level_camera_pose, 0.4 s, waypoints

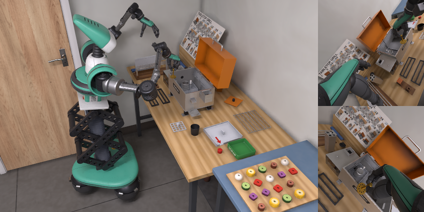R 57 988 1807, 0 100 0, 83 0 56, 4, tips 16 38 124, 24 56 125, 6 58 125, -10 42 56, -22 42 51. L -103 862 2082, -1 100 0, -99 -1 14, 96, tips 15 12 123, 21 -106 124, 4 -106 125, -13 -107 122, -28 -104 102. Base. Camera 1265, -2 58 81, 100 4 0
R514747702500600500583500556004t500500500i500500500m500500500r500500500l500500500 L474715770499600500401499514096t500500500i500500500m500500500r500500500l500500500 B500500500

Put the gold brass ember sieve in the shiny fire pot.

R530749718501600500583500556000t501512496i499495498m500493497
